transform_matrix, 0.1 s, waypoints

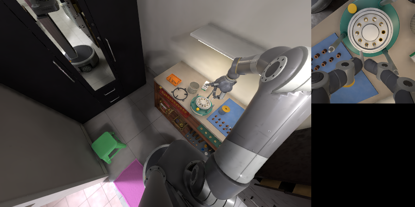R 621 128 231, 0 -1 -100, 72 69 -1, 1, tips 0 -13 176, 30 106 172, 0 11 178, -30 106 172. Base. Camera -10 198 906, 37 30 -88, 64 -77 0
matrix: -0.692 0.722 -0.004 0.621 0.722 0.692 -0.007 0.128 -0.002 -0.008 -1.000 0.231; gripper: 0.001; thumb: 0.000 -0.013 0.176; index: 0.030 0.106 0.172; middle: 0.000 0.011 0.178; ring: -0.030 0.106 0.172
base: 0.000 0.000 0.000

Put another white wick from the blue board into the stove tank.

matrix: -0.685 0.728 0.000 0.637 0.728 0.685 0.000 0.169 0.000 -0.001 -1.000 0.215; gripper: 0.000; thumb: 0.000 -0.002 0.171; index: 0.030 0.109 0.170; middle: 0.000 -0.008 0.169; ring: -0.030 0.109 0.170
base: 0.001 0.000 0.001
